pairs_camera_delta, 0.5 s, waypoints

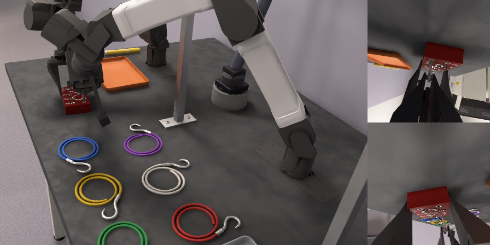R -294 -87 992, 14 99 1, 92 -13 36, 60. L -244 -76 914, -35 10 93, -92 14 -36, 11. Camera 1274, 9 -83 -55

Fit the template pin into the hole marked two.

R: position x=+0 y=+0 z=+0 rotation rx=-0.1 ry=+0.2 rz=+0.1 grip=-5 | L: position x=-3 y=-21 z=-12 rotation rx=+0.3 ry=-0.9 rz=+1.4 grip=-5
